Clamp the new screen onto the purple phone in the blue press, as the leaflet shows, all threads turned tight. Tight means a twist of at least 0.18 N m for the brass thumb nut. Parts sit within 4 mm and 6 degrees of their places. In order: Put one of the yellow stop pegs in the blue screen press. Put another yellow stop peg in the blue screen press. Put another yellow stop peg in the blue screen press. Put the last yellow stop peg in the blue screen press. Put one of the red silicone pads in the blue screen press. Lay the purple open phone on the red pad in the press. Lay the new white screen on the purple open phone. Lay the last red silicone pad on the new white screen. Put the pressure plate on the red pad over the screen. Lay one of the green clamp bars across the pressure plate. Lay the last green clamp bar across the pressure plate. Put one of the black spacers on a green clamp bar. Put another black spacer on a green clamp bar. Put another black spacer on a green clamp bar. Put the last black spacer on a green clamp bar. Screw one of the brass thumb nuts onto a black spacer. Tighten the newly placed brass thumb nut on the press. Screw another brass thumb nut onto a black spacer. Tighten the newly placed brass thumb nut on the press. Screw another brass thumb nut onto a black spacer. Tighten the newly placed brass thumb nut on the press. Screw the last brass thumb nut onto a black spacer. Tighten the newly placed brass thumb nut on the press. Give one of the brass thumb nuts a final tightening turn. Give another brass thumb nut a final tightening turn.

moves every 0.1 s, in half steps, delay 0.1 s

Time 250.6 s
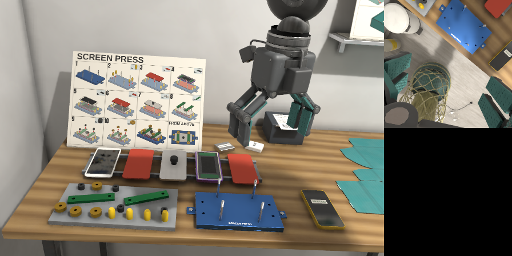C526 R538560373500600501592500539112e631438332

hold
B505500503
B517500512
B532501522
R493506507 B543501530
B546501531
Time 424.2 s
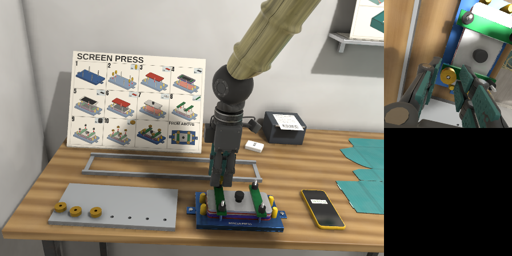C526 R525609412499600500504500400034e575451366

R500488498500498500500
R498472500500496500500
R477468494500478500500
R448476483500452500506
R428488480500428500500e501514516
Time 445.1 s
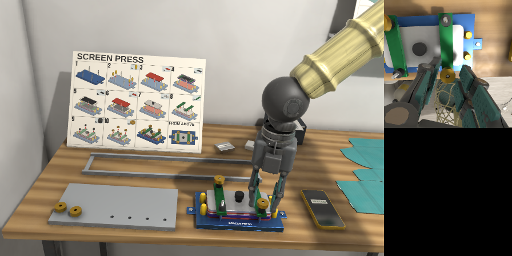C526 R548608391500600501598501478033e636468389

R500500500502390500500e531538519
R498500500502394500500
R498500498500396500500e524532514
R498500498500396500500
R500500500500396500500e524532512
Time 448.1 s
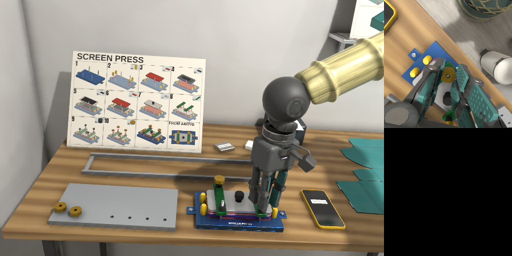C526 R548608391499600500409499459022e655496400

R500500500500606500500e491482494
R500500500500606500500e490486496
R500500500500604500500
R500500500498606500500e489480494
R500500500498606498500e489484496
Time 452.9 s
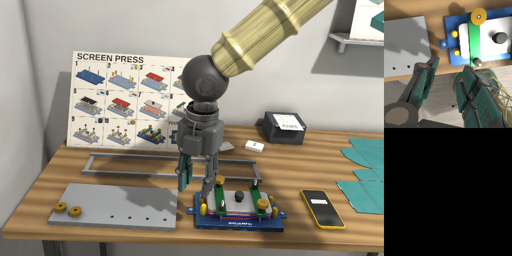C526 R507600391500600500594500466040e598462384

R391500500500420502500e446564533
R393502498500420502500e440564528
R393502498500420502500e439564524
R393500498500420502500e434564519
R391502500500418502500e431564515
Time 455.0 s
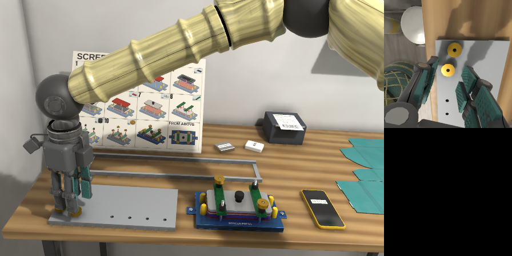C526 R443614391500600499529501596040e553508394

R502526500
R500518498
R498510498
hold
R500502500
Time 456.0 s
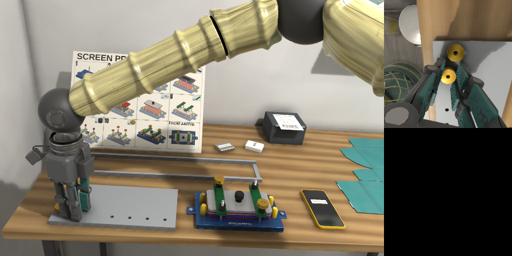C526 R443620391500600499529501596021e551511394

R500500500500500500492
hold
hold
R502484500e508496503
R504466499500496500500e514484502
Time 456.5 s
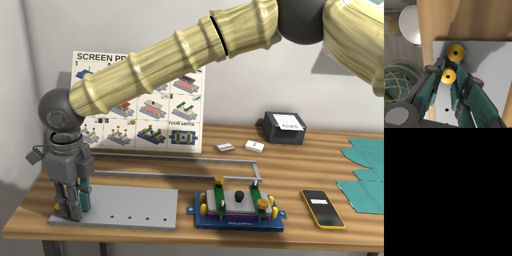C526 R443620391500600499529501596021e551511394

R516442501500484500500e528470505
R533430499500468500500e543460509
R551436500500442500500e561470521
R565454501500420500500e572488530
R575476502498410500500e578498533
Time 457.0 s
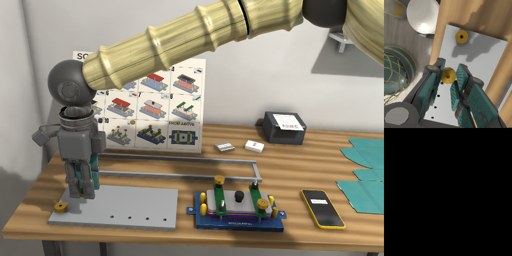C526 R452605391500600500497500600021e561504397

R577488501498408500500e578502531
R579496499498408500500e576508529
R579500499500408500500e578514529
R581500501500408500500e579516527
R579500499500408500500e578510521
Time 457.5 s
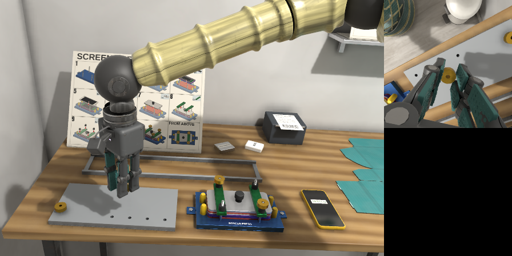C526 R473603391500600500422500563021e583505405

R579500499498406500500e578514519
R579500499498408498500e580514518
R581500501500408498500e581514514
R581500500500408500500e583512510
R579498499498408500500e584514508
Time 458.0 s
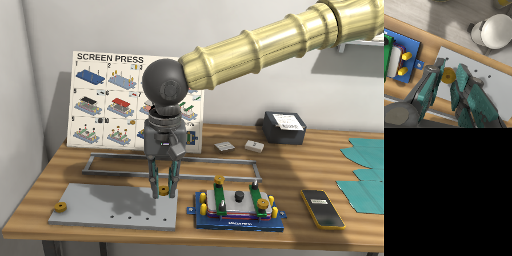C526 R494603391500600501402500482021e604508410

R579498499498408500500e584516506
R579500499500406500500e585518502
R579500499500408500500e584516498
R573500500500420498500e576514497
R563500500498438498500e566512495
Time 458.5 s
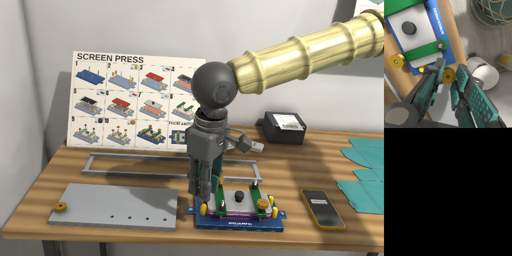C526 R516603391499600501449501414021e628512411

R547502500498462498500
R531504499500482500500
R514504498
R504502501
R500502500
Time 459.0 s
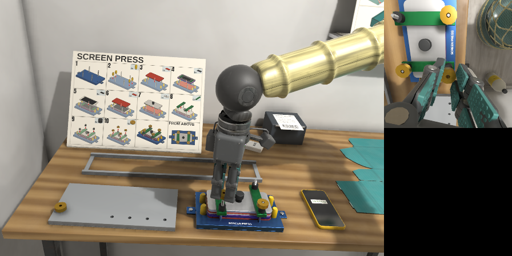C526 R525604391499600501471501404021e640514410

hold
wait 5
R500500498
R500504498
R498508498
R498510498
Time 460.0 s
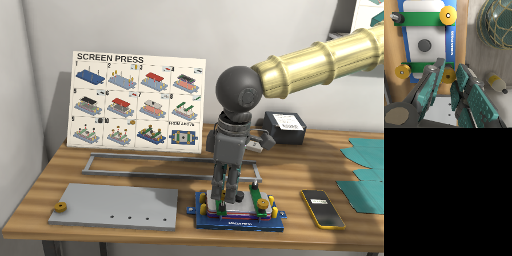C526 R526604391499600501471501404021e640515410

R500510498
R500510500
R500512500
R500512500
R500510500
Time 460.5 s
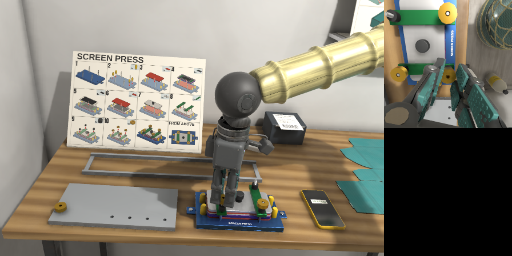C526 R525607391500600501471501404021e639516410

R500500500
hold
hold
hold
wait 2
R500500500500506500500
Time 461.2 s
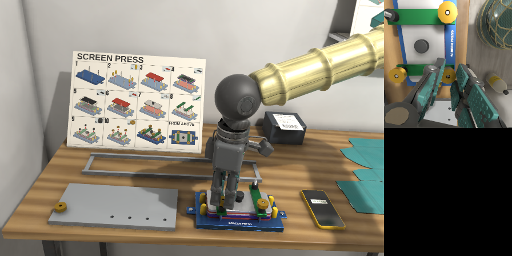C526 R525608391499600501471501404021e639516410

R500500500500542500500
R500500500500582500500e498490498
R500500500500602500504e498492498
R500500500500604500500e498496500
R500498500500606500500
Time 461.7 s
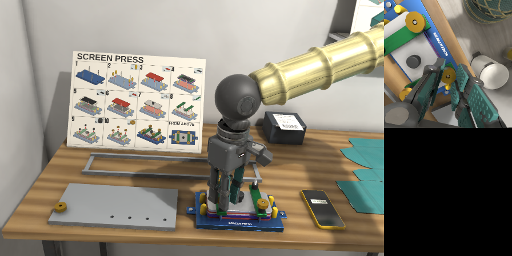C526 R525608391499600501422500437021e638514410

R500498500500606500500e498488498
R500498500500606500500
R500498500500606500500e498490498
R500498500500606500500
R500498500500606500500e496490497
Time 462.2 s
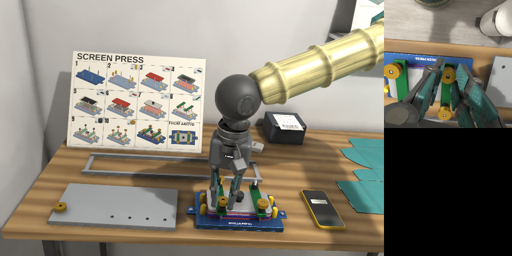C526 R525608391499600501405499530021e638511410

R500498500500604500500
R500498500500606500500e496488497
R500498500500606500500
R500498500500604500500e495484495
R500498500500606500500e495486495
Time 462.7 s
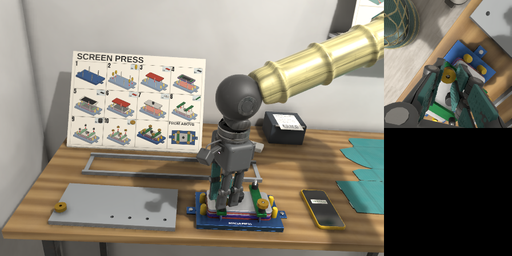C526 R525608391499600501472499596021e637508409

R500498500500606500500e494488497
R500498500500604500500
R500498500500606500500e493482495
R500498500500606500500e495488495
R500498500500606500500
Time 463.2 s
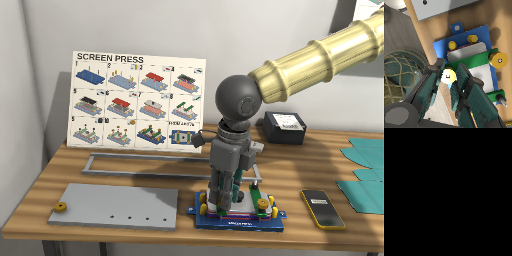C526 R525608391499600502564500577021e635504408

R500498500500604500500e491480494
R500498500500606500500e492486497
R500498500500606500500
R500498500500606500500e491480494
R500498500500606500500
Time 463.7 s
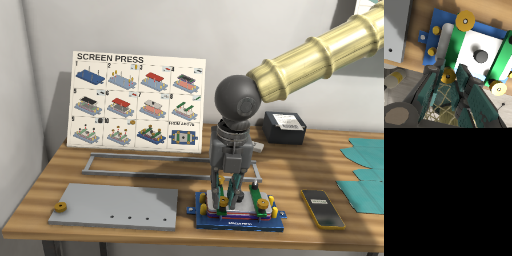C526 R525608391500600502599501490021e633499406

R500498500500606500500e491480492
R500498500500604500500
R500498500500580500500e495488495
R500498500500546500500
R500498500500524500500
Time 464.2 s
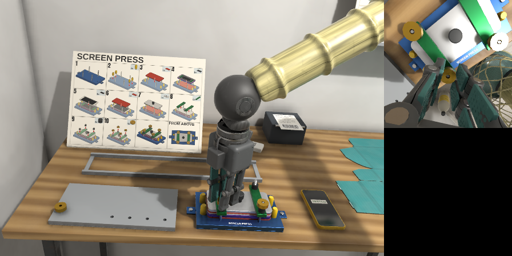C526 R525608391500600501558501418021e631494405

R500498500500518500500
R500498500500518500500
R500498500500518500500
R500498500500518500500
R500498498500518500500
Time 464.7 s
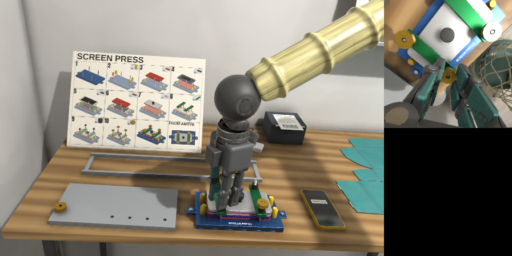C526 R525608391500600501542501409021e630493404

R497500493498518500500e460440473
R499500496500518500500e423380440
R499498496500520498500e409372428
R500496498502518498500e418398433
R502496500502512498500e448440457
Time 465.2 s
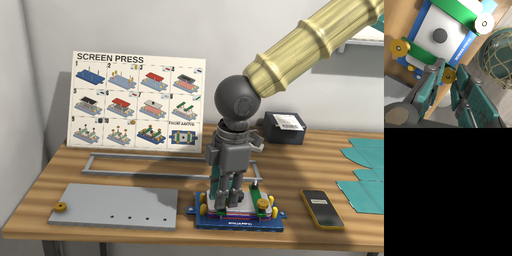C526 R525609391500600500526501403021e618474394

hold
R502496500500500500500
hold
hold
R500498498500500500500
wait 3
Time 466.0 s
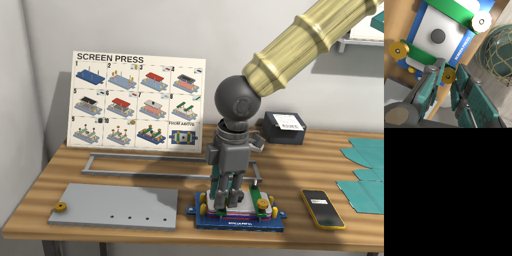C526 R525609391499600501522501402021e611467389

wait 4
R500498500500500500512
R500498500500498500500e495494495
R500496500500488498500e486486487
R500498498500458498500e495494495
R500498498500428500500
R500500500500406500500e536536528
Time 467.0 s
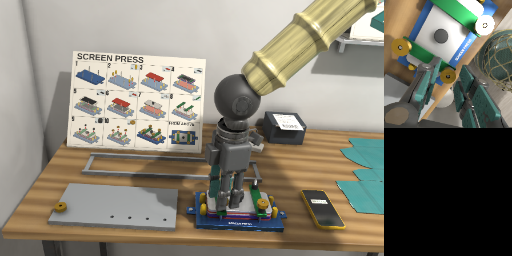C526 R525608391500600501535501406033e610465388

R502500502500396500500
R500500500500392500500e539546533
R498500498500390500500
R498500498500390500500e530542525
R500500500500390500500e529542523
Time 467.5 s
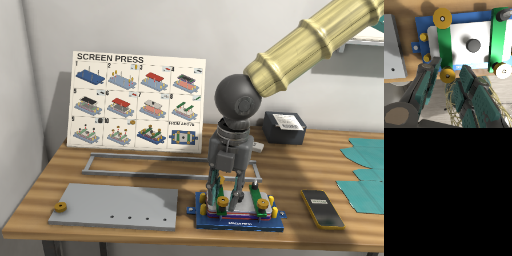C526 R525608391499600501597501474033e619476396

R500500500500392500500e527540521
R498500500500394500500
R500500500500394500500e520534515
R498500500500396500500e520532515
R500500498500396500500e518532515
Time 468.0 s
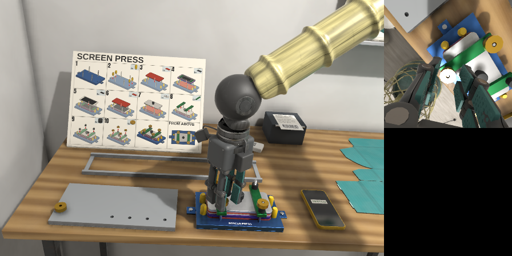C526 R525608391499600501574500568033e626485401

R500500500500396500500
R500500498500396500500e514526511
R498500500500396500500e514528511
R500500500500396500500
R500500500500394500500e513524508
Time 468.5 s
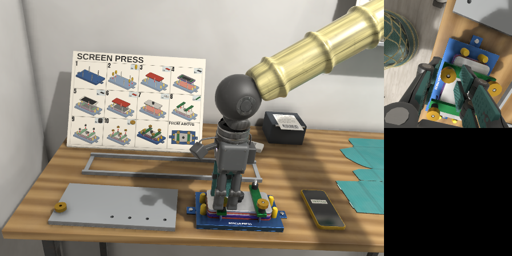C526 R525608391499600501486499599033e630493404

R498498498502394500500
R500500498500396500500e511522508
R500500500500396500500
R500500500500396500500e511524508
R498500500500396500500
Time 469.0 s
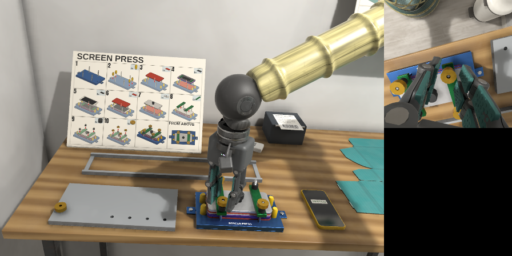C526 R526608391499600501410499544033e633498406

R498500498500394500500e507522507
R500500500500396500500
R500500500500396500500e509518506
R500500500500396500500
R500500500500396500500e505518505
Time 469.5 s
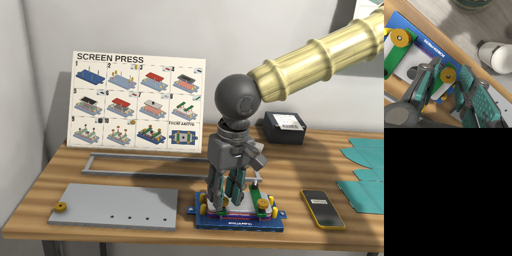C526 R525608391500600501413500450033e635504408

R498498500500394500481
R498500498500420500500e503516505
R500500498500462500500
R500500500500516500500
R500500500500568500500
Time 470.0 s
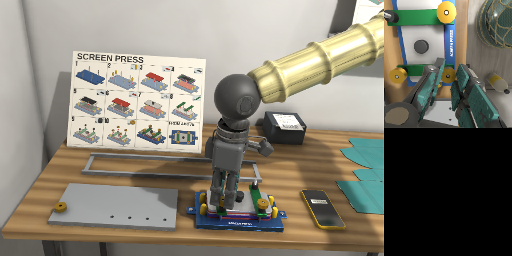C526 R525608391500600501471501404022e636507409

R500500500500596500500e497486495
R500500500500606500490
R500500500500604500500e494488497
R500500500500604500500
R500500500500606500500e495484495
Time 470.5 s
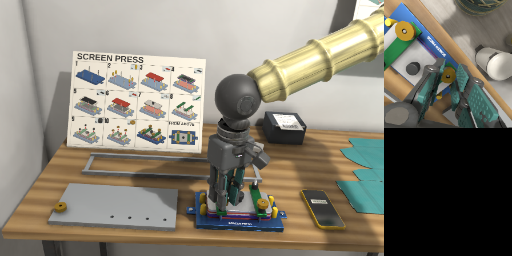C526 R525608391499600500411500455022e635503407

R500500500500606500500
R500500500500606500500e493484495
R500500500500606500500
R500500500500606500500e491478492
R500500500500606498500e489480494
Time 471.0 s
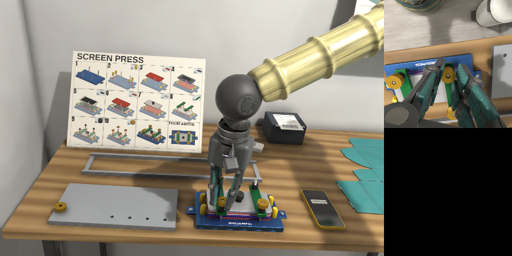C526 R525608391499600501413498550021e633498406

R500500500500604498500
R500500500500606500500e487478492
R500500500500606500500
R500500500500604500500e488476490
R500500500500604500500e488476490
